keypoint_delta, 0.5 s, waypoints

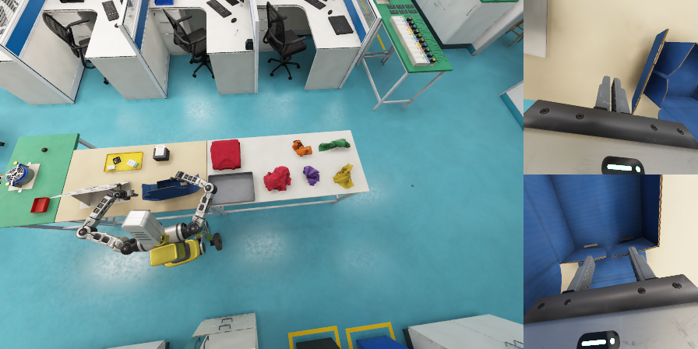R -631 1599 484, -15 99 -2, -28 -3 96, 58. L -1021 1564 363, 16 97 18, 95 -20 24, 5. Base. Camera 1682, 3 94 34, 100 -4 0

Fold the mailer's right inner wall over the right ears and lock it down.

R501511499504499492501501501 L499570500505498502497500500 B500500500
